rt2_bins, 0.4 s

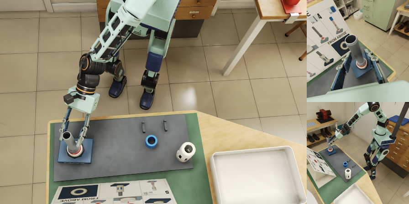R 686 -1 169, 76 0 -64, 0 -100 0, 50. Camera 894 275 1216, -39 -5 -92, -34 93 10

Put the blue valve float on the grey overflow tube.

0 99 158 127 129 126 145 127
